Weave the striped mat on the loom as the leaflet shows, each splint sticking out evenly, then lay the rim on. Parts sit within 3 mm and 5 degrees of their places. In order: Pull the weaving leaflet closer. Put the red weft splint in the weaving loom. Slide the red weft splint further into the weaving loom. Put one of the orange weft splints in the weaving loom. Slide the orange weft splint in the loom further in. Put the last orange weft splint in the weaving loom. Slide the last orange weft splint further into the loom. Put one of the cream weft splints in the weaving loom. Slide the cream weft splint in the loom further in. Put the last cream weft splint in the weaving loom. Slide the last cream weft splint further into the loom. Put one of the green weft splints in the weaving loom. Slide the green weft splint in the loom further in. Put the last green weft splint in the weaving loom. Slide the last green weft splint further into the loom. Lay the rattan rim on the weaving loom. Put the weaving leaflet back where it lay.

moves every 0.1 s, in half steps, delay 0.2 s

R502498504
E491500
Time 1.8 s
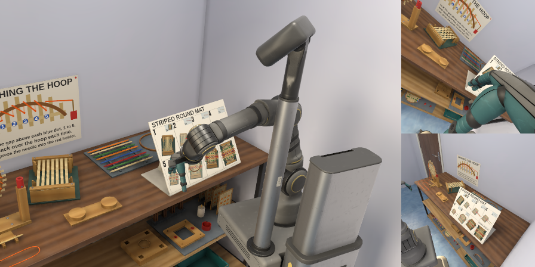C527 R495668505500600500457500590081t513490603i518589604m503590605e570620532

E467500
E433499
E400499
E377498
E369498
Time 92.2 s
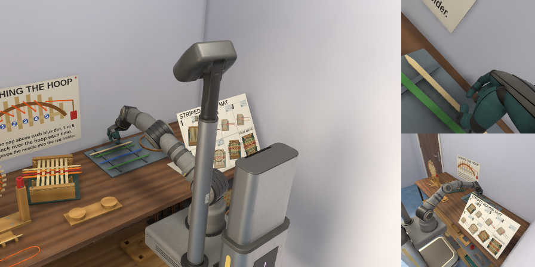C527 R417733667500600501433500574007t514526590i515553592m506537562e475672582

hold
hold
R499498497
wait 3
R502500501
hold
hold
R502512501499500502500e496508500
R499524502
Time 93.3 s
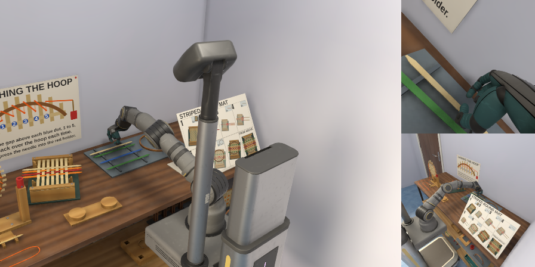C527 R417733667500600501433500574007t514526590i515553592m506537562e475672582

R499532502
R500530500
R502522501
hold
R502504501
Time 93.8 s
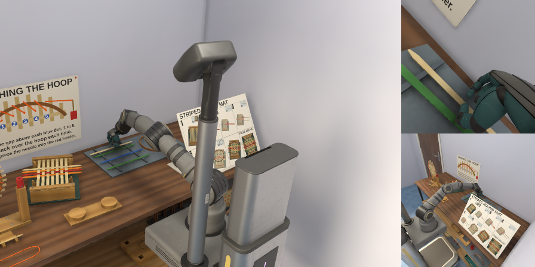C527 R417738667500600500433500574007t514526590i515553592m506537562e474674582

hold
hold
Rt500504501i500495500
hold
R500498500t500504500i500495500
Rt500503500i501494500
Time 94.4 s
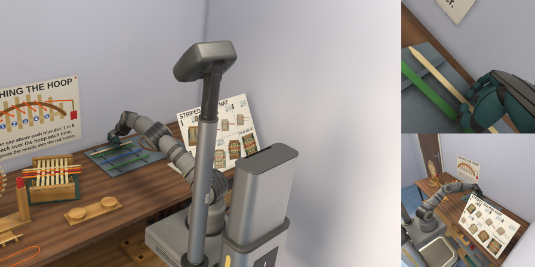C527 R417739667499600500433499574004t515527591i515551592m506537562e474675582

Ri501495500
Rt500499499i500498499
R502500501t501502497i501497497m500500499
Rt501504496i501496496m500500497
R502496501
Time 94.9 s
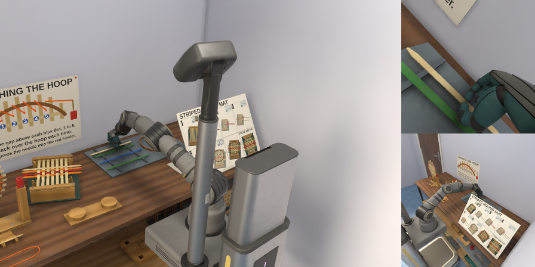C527 R417739667499600500433499574001t514528591i515547592m506537562e474675582

R502492501t500506498i500495498m500500497
R500482500m500500497
R500468500
R500460500
R502456501m500500498
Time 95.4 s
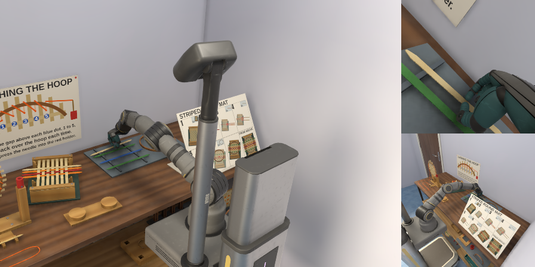C527 R417737667499600500433500574001t514528591i515547592m506537557e474674582

R502466501
R502478501
Ri501495497m500500498
hold
hold
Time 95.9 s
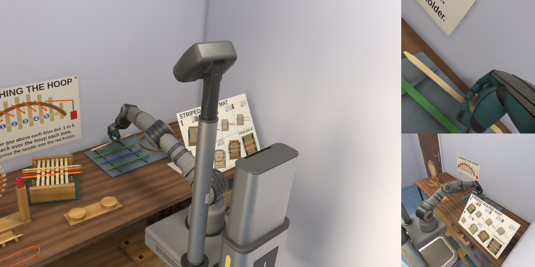C527 R417731667499600500433499574001t514529591i515547592m506537555e475672582

hold
Rm499498499
Rt501506497
hold
Rm499499500
hold
Rm500499501
hold
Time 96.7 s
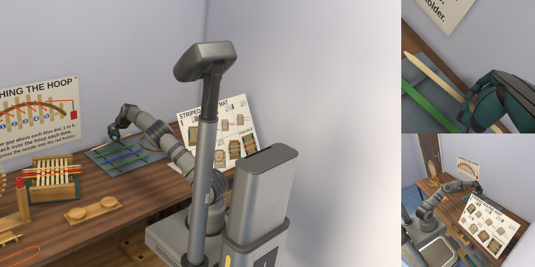C527 R417730667499600500433499574000t514529591i515547592m504535553e475672582

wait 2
R502482492
R502464480
R504440465
R506424450498502499500
R510426427497508501500
R513442406497514501500
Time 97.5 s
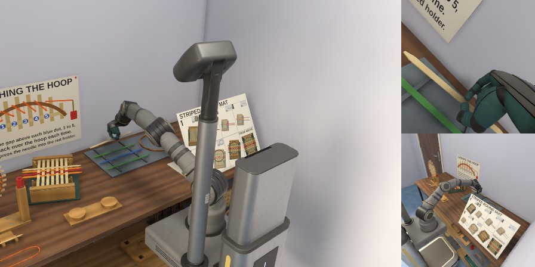C527 R417724664499600500433499574000t514529591i515547592m505534554e475668579

R517464385495522501500e510428388
R516484373495528501500
R518496367495530501500
R519500365495532501500
R519502365493532500500
